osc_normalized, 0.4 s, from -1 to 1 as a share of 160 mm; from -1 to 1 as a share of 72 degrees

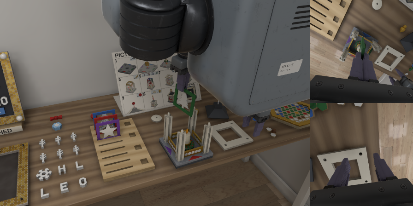R 240 -289 66, 0 0 -100, -100 1 0, 56. L 331 1 279, 7 2 -100, 30 -95 0, 5. Base. Camera -377 420 749, 76 -34 -55, -40 -92 2

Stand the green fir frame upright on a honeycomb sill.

[0.000, 0.000, 0.000, 0.000, 0.000, 0.000, -0.19, -0.125, -0.362, -0.003, 0.004, -0.010, -0.204, 1.00, 0.000, 0.000, 0.000]
